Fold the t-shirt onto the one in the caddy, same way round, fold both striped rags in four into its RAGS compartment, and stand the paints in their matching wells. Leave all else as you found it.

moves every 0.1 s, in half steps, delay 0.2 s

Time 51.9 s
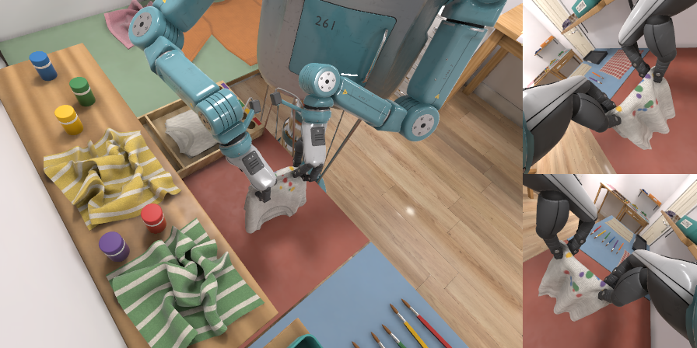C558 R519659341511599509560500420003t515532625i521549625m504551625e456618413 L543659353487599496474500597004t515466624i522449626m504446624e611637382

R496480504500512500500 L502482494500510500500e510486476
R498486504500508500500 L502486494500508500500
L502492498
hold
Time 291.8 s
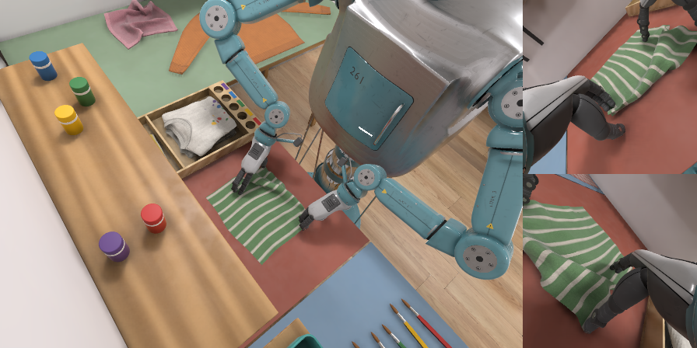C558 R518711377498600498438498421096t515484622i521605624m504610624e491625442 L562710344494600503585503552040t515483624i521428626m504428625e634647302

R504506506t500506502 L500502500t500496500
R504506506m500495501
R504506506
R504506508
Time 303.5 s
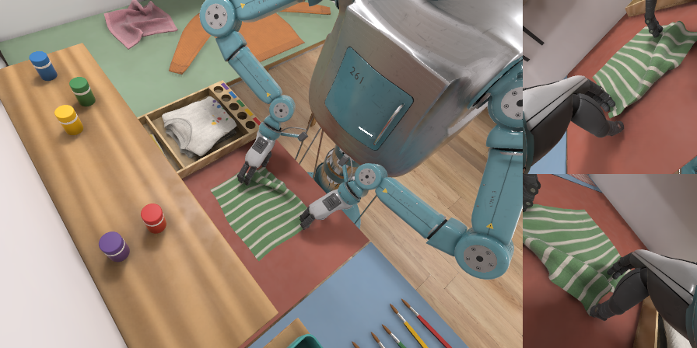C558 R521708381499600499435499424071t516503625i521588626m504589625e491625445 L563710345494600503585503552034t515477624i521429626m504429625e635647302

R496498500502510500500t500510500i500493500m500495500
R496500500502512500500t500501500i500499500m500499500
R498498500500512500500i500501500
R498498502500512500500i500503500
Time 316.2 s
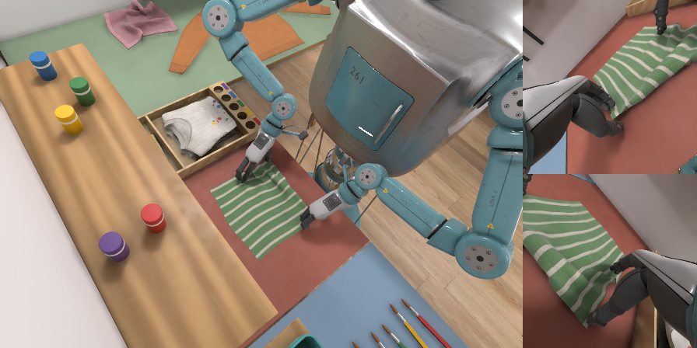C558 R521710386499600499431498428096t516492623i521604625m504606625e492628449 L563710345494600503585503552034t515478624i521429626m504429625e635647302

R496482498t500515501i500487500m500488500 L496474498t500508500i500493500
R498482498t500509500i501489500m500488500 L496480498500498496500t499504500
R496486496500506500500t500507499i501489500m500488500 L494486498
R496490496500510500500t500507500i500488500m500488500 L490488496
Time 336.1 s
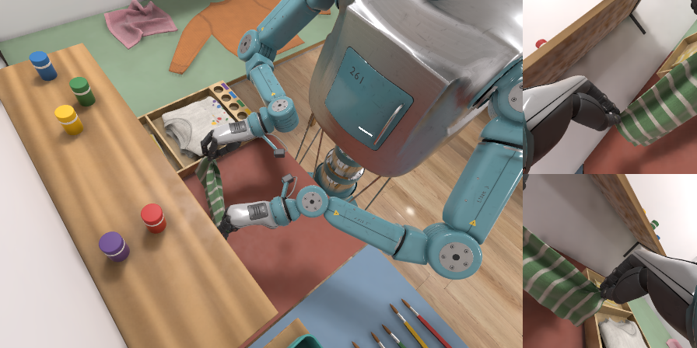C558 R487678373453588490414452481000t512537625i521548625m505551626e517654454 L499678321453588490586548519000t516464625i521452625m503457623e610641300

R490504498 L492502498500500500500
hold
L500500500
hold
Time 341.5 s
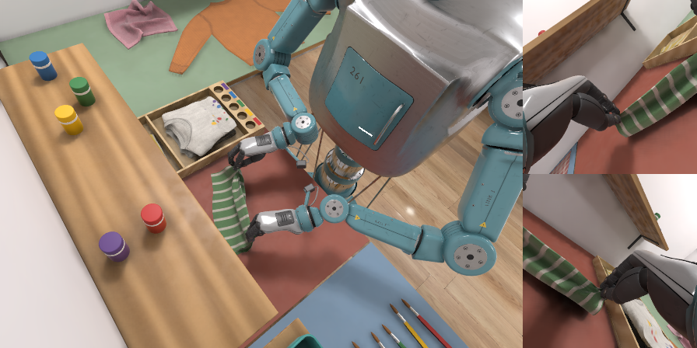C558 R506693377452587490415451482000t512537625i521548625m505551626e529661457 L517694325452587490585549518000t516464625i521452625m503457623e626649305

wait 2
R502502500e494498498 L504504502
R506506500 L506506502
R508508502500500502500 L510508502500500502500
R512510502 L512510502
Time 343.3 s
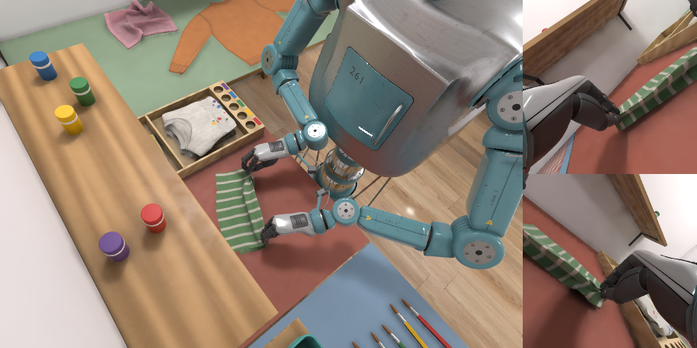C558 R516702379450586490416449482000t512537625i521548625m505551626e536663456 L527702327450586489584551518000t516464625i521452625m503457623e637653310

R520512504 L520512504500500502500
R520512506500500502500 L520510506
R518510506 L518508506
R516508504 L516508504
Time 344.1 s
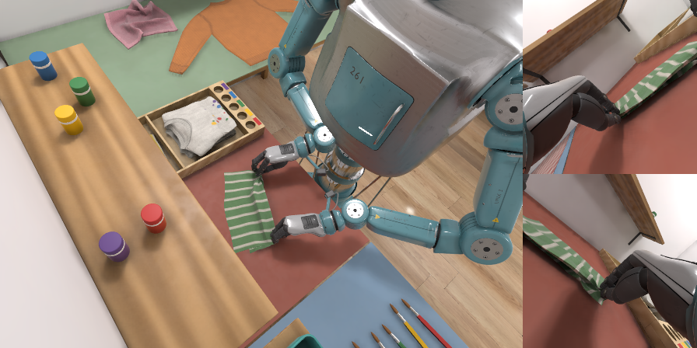C558 R524707380448585489417447482000t512537625i521548625m505551626e541664456 L535707329448585489583553518000t516464625i521451625m503457623e644654313

L500500500
hold
Li497520490m502505497
R502500500t505519492i499493497m499498497 L502498500t501482493i499508496m501498500
R504500502t503497498i500513501m499515500 L504498500t500503499i500488501m499480503
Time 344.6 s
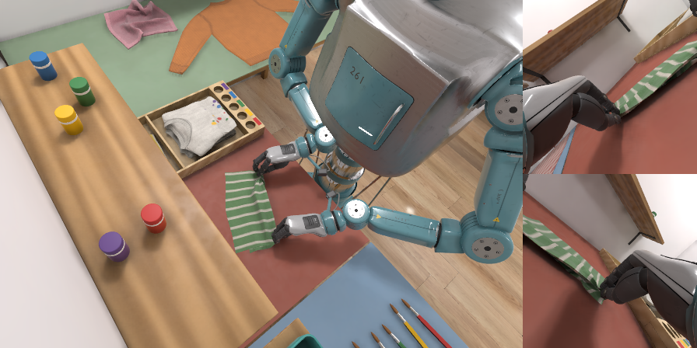C558 R524707381448585489417447482000t512537625i521548625m505551626e542665456 L535707329448585489583553518000t516464625i521451625m503457623e644654313

R504498502t503481500i500528501m499525500 L504498500500500498500t499519501i500473501m499468504
R504498502t503477501i500528500m500523500 L504498500t499523501i500473500m500472502
R504498500 L504498502t499518500i499481499m501487498
R504498500t500492500 L504498502500500498500t500507499m500494498
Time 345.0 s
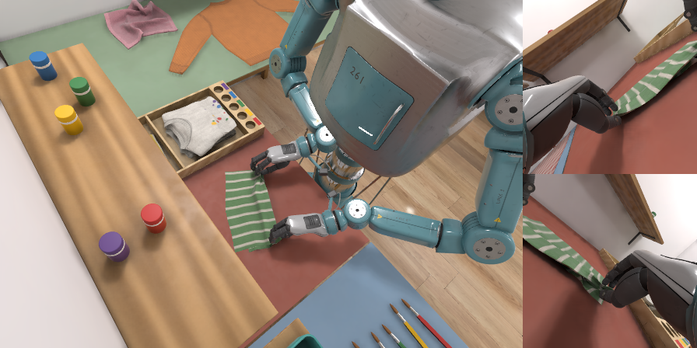C558 R525707381448585489417447482023t515529624i521565626m504569626e542665456 L536707329448585489583553518024t515472625i522435626m503433627e645653313

R504498500500500498500i500502500 L504500502t500504499m500497499
R504498502t500497500 L504498500t500503500
R504498502t500499500e508502508 L504498502t500503500
Re514504508 L504498502500500498500t500501500
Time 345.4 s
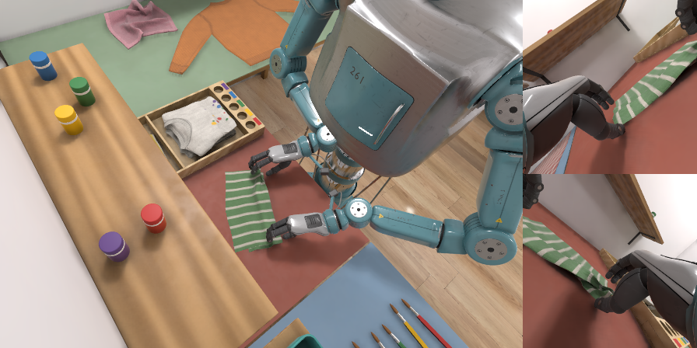C558 R526706381449585489416448482046t515517624i521578625m504577625e542665456 L537706329449585489584552518045t515483624i521422625m504423625e645653312

R504498500502500498500 L504498500
Re514502508 L504498500t500499500
R504498502 L504498500
R504498502 L504498500500500498500
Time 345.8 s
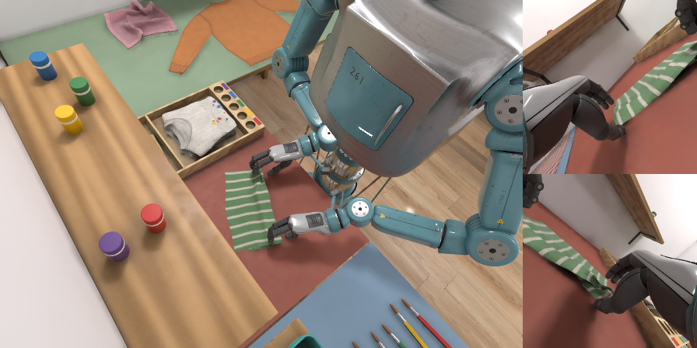C558 R527706381450586490416449482047t515516624i521578625m504577625e544665458 L538706329450586489584551518047t515485624i521422625m504423625e646652311

R504498500 L504498500
R504498500 L502496502
L502498502
hold
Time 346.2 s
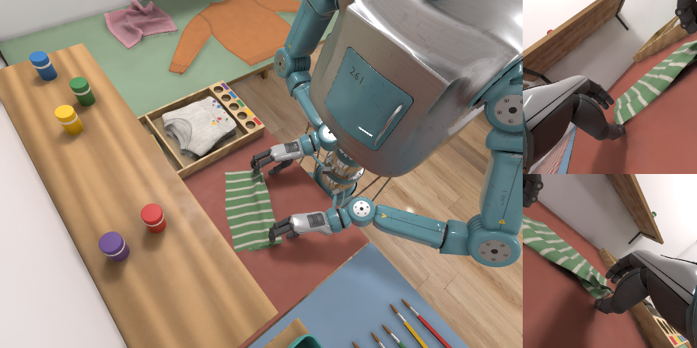C558 R527706381450586490416449482047t515516624i521578625m504577625e546665458 L539706329451586489585550518046t515484624i521422625m504423625e646652311

R500500500500500498500
hold
hold
R498496500500498498500 L498494500500500496500
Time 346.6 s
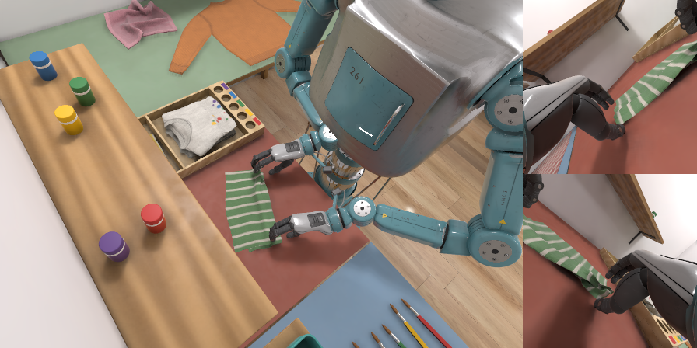C558 R528705381451586490416450482047t515516624i521578625m504577625e546665458 L539705330451586489584550518046t515484624i521422625m504423625e646652311

R498490500500498494500 L498488500502500494500
R496482498502500490500 L496482498502500490500
R496478498504500486500 L496480498504500486500
R494476498504500484500 L494476496504500484500
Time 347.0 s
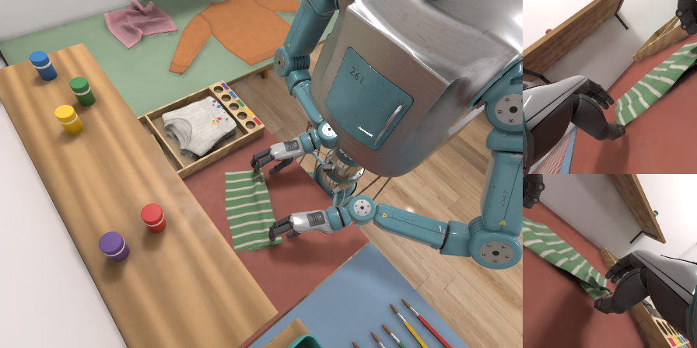C558 R528704381454588489414452481047t515516624i521578625m504577625e546665459 L539704330454588490586548519046t515484624i521422625m504423625e646651309

R494478498504500484500 L490474498504500482500
R494484498502500490500 L488474498504500480500
L488478498504500482500
L492486498504500488500i500501500
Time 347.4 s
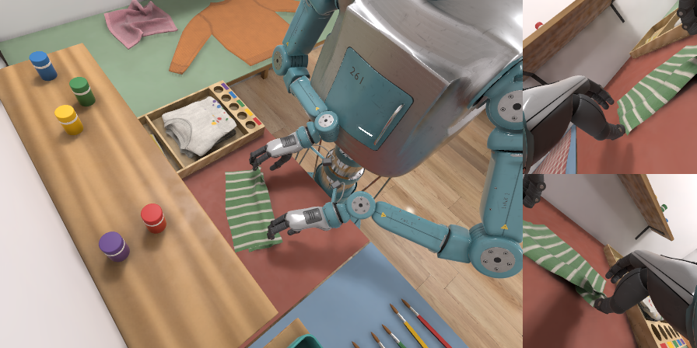C558 R527699381464593492409463480047t515516624i521578625m504577625e544665460 L538699329465593492591536520046t515484624i521422625m504423625e641647304

hold
hold
L500500500
R500498500t500503500i500497500m500498500 Lt500498500i500502500m500502500
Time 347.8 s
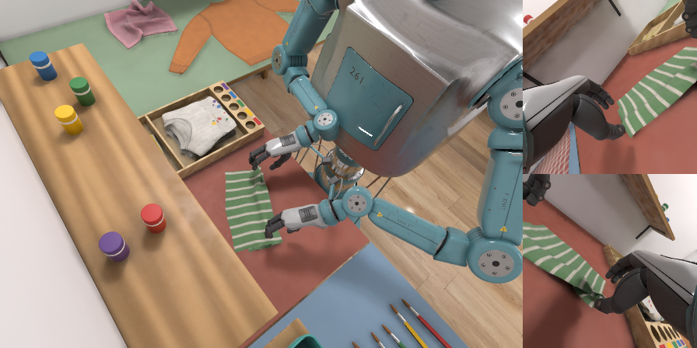C558 R527699381464593492409463480047t515516624i521578625m504577625e544665460 L537696329472596494594529520046t515484624i521423625m504423625e636645300

R496494500500500498500t500505500i500495500m500495500 L494498500500500498500t500496500i500504500m500505500
R490490500500500496500t500505500i500495500 L488494498500500494500t500496500i500504500
R484488498502502494500i500498500m500499500 L478492496502498492500t500496500i500504500m500505500
R478486498502502492500t501511498i500493498m500498499 L472492497502498490500t500497500i500504500m500504500e458490491
R474486499502500490500t500501500i500498500m500499500 L468492495502498486500t500497500
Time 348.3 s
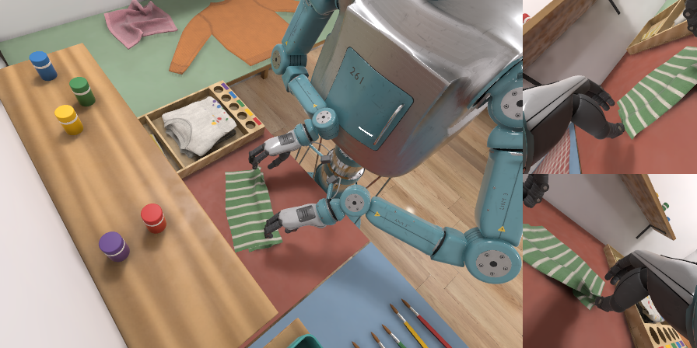C558 R525698381466594492408465480038t515520624i521573625m504573625e543665460 L535696329474596494594526520039t515480624i521427625m504427625e634645300

R472490499504500490500t500506499i500495499m500497500 L466494495504498486500t500497500
R472496497504502488500t499495501i500503501m500500501 L464500497504500488500t500495500i500503500m500502500
R472502497502504484500 L464506495502500490500t500500501i500501500m500501500
R470506499502504484500 L462510495502500490500t500497500i500502500m500501500
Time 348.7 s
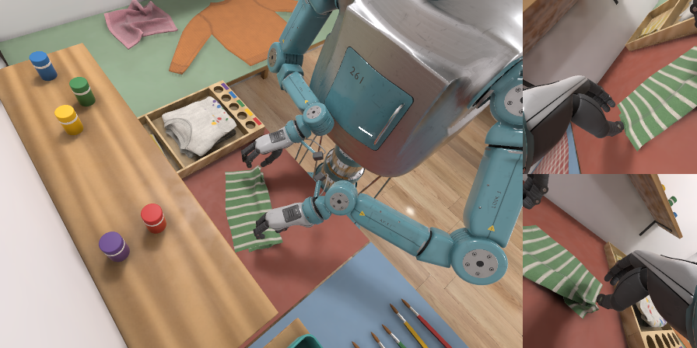C558 R520695381473596495406472480030t515526624i521569625m504571625e540664460 L528695328484599496596517522032t515477624i521430625m504430625e624643299

R470508499504504484500t500498500 L464512495502500492500t500501500i500499500m500499500
R470510497504504484500 L466516495502500492500
R472512497502504486500e482496492 L468518495502500492500t500501500
R472516499502504486500e482494494 L472518495502500492500
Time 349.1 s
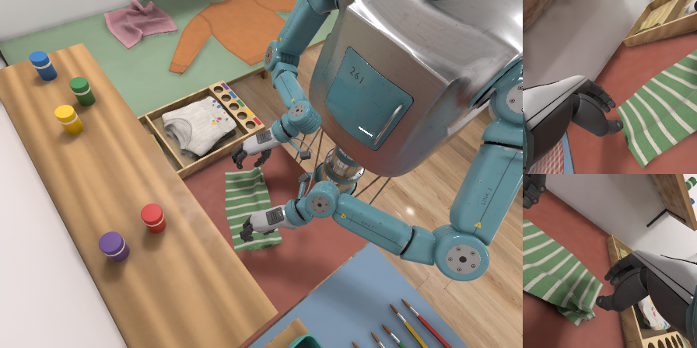C558 R514697380485599497403484483036t515521624i521572625m504572625e537663459 L521697327491600497597510522029t515475624i521431625m504431625e615642300

R472520501502506486500 L476518494502500492500
R476524500502506488500 L482522494502500494500
R482528498502504490500 L486526496502500494500
R488530498502502494500 L490526498
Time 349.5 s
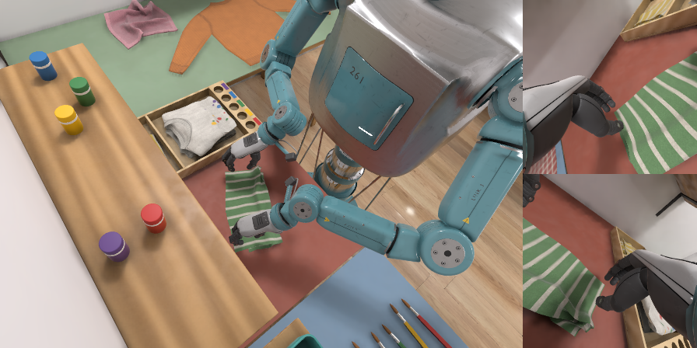C558 R509701380495600499401495486036t515521624i521572625m504572625e534662457 L515701326497600499597503522031t515476624i521431625m504430625e608642302

R496528500500502498500 L496526500
R500522500 L502522500
R502516500 L502516500
L500510500
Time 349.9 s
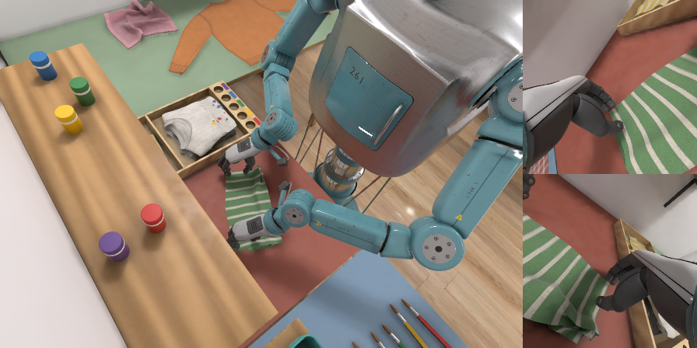C558 R507707380499600500401499488036t515521624i521572625m504572625e534662457 L514707326499600500597501522031t515476624i521431625m504430625e605643305

hold
R500500500
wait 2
R500504500 L500502500
R500506500 L500506500
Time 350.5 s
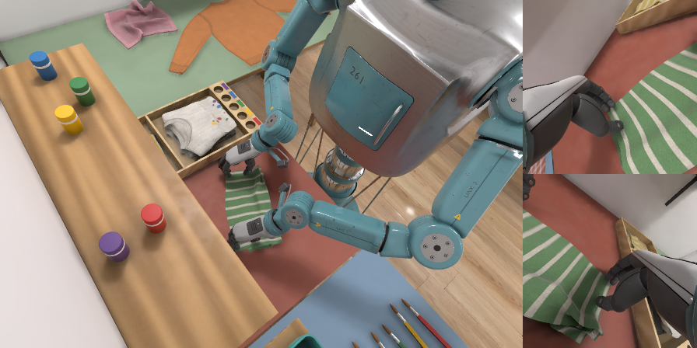C558 R507708380499600500401499488036t515521624i521572625m504572625e535663457 L514708326499600500597501522031t515476624i521431625m504430625e605644306

R500506500 L500508500
R500506500 L500508500
R500506500 L500508500
R500506500 L500508500
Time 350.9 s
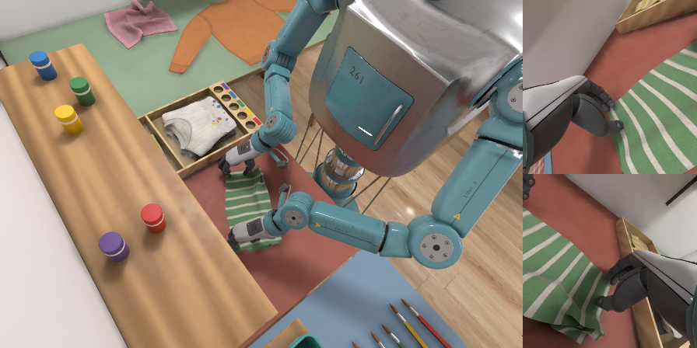C558 R507709380499600500401499488036t515521624i521572625m504572625e535663457 L514709326499600500597501522031t515476624i521431625m504430625e605644306

R500508500 Lt500499500
hold
L502508498
Rt501500501
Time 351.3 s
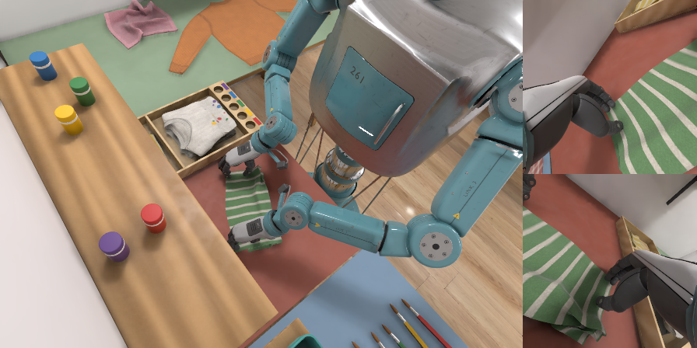C558 R507710380499600500401499488036t514521624i521572625m504572625e535663457 L514710326499600500597501522031t515476624i521431625m504430625e605644307

hold
Rt502500501
Rt501503500i500497500m500497500 Lt500498500i500502500m500502500
Rt501506500i500495500m500495500 Lt500496500i500504500m500505500
Ri500495500m500495500
Rt501506500i500495500m500495500 Lt500496500i500504500m500505500
R498506502t501506500i500495500m500495500 Lt500496500i500504500m500505500
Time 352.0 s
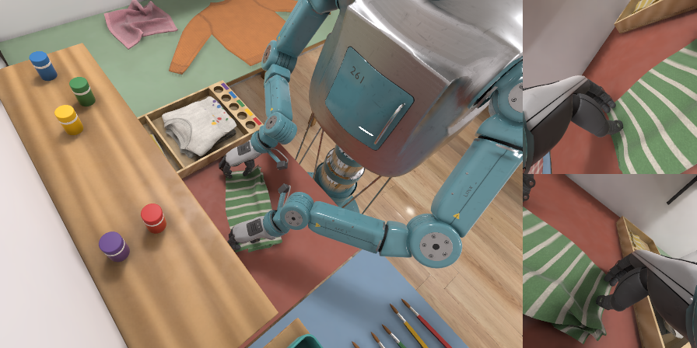C558 R507710380499600500401499488030t514523625i521568625m504569625e535663457 L514710326499600500597501522026t515475624i521433625m504433625e605644306

Rt501506500i500495500m500495500 Li500504500m500505500
Rt500506500i500494500m500495500 Lt501496500i500504500m500505500
Rt500506500i500494500m500495500 Lt501496500i500504500m500505500
Rt500506500i500494500m500495500 Lt501496500i500504500m500505500
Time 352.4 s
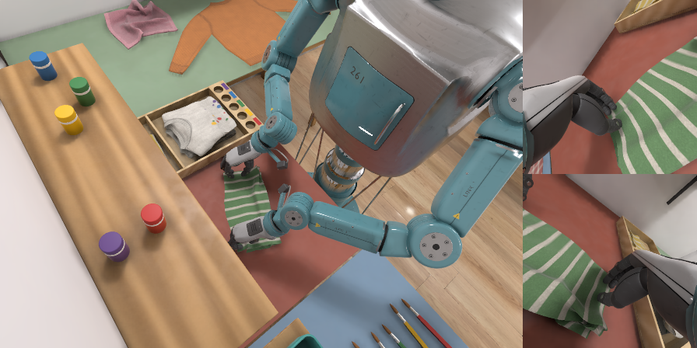C558 R507710380499600499401499488019t515529625i521563626m504563626e535663457 L514710326499600500597501522018t514472624i521438625m504439625e605644306

Rt500506500i500494500m500494500 L500506500t501496500i500504500m500505500
Rt500507500i500494500m500494500 Lt500495500i500504500m500505500
Rt500507500i500494500m500494500 L500508500t500495500i500505500m500505500
Rt500507499i500493499m500494499 Lt500495500i500505500m500505500
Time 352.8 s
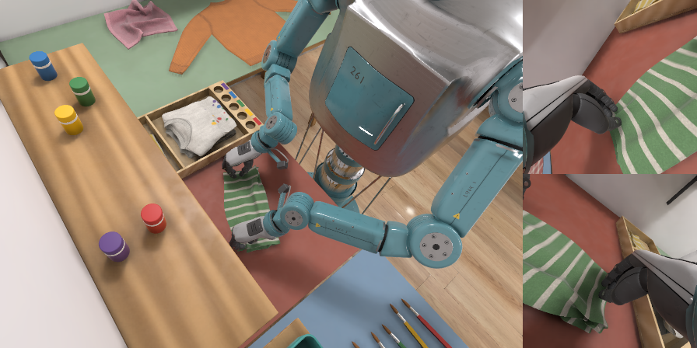C558 R507710380499600499401499488006t515535625i521555626m504556626e535663457 L514710326499600500597501522009t515468624i521442625m504445625e605644306

Rt500509499i500493498m500494499 Lt501495500i500505500m500505500
Rm500494499 Lt501495500i500506500m500505500
Rt501507499i500497499m500496500 Lt501499500i500506499
Rt501508497i499495498m500498499 L502508498t501496499i500503499m500502499
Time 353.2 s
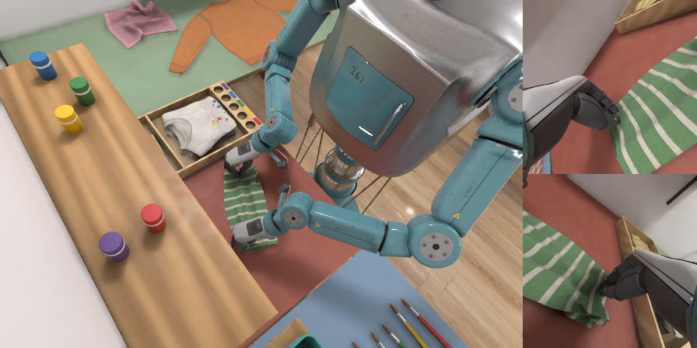C558 R507710380499600499401499488000t514540625i521549625m504550625e535663457 L514710326499600500597501522001t514465625i521447626m504450626e605644306

Rt502519493i498488495m501495497 Lt502485495i499509496m500506496
Rt504529487i498481491m501492495 Lt503474490i499515493m501509495
Rt505531485i498480490m501491494 Lt504467486i498519491m501511494
hold
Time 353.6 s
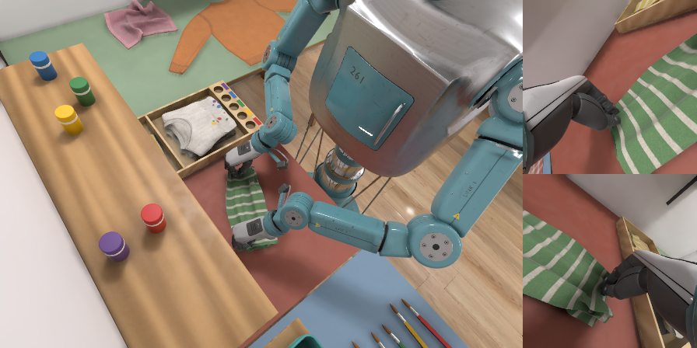C558 R507710380499600499401499488000t513542625i520549625m504548625e535663457 L514710326499600500597501522000t514465625i520451625m504453625e605644306

Rm500491495
hold
R500508500t505528486
hold
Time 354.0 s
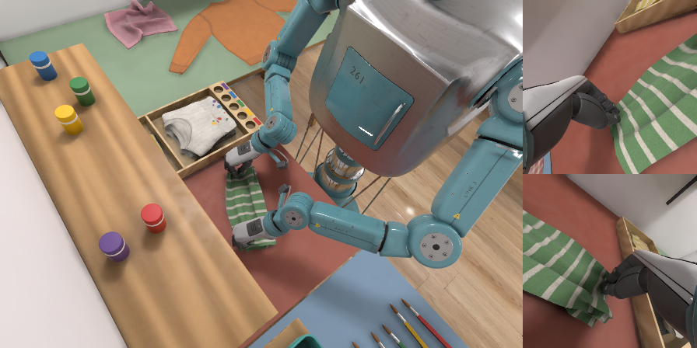C558 R507710380499600500401499488000t513545624i522548625m504548625e535663457 L514710325499600500597501522000t515462625i521451625m506453625e605644306

hold
L502510500
hold
L502508500
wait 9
R500496502 L502498500
R500486502 L502486500
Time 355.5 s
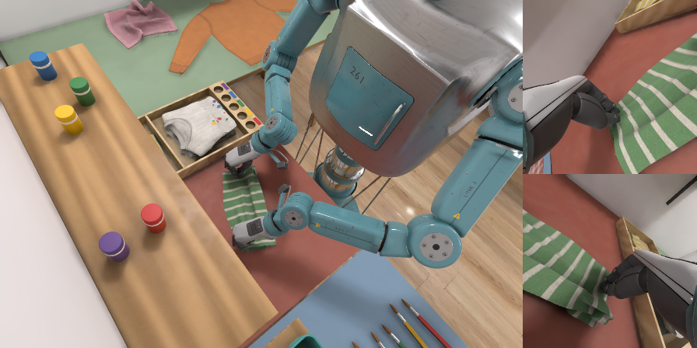C558 R507710380499600500401499488000t512546624i522548625m502547624e535663457 L514710326499600500597502522000t515462625i522451625m506454625e605644306

R498476500 L500476500
R500474500t506526487 L500474500
R500484500 L500484498
hold
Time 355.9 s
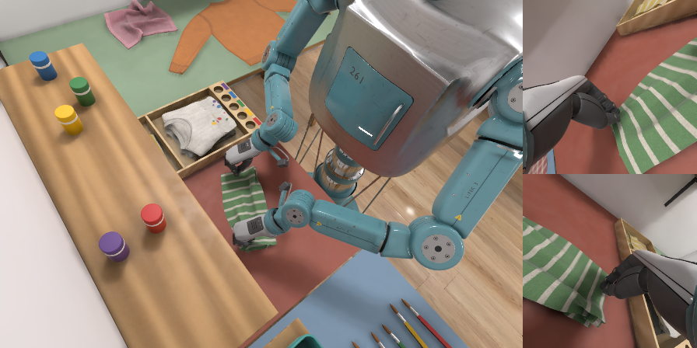C558 R507707380499600500401499488000t513546623i522548625m502547624e535663457 L514706326499600500597501522000t515462625i522451625m506454625e605644305

Rt503497501i500502500m502503501
hold
hold
Rt502510496i499492497m500498498
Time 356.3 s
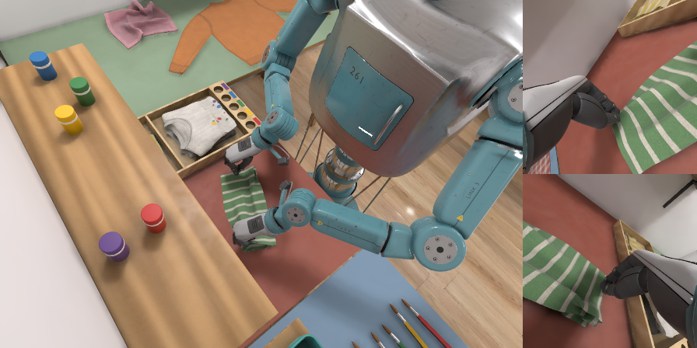C558 R507705380499600500401499488000t514544624i522551626m503548625e535663457 L514705325499600500597501522000t515462625i522451625m506454625e605643305

Rt501509496i499493497
Rt500503499i499497499m500500499
Rt501501499m500501500
hold
Rt501502499i500498499
R500496500500498498500t500495501i501504501m500506502
R498494498500496498500t500480501i501516502m500515502
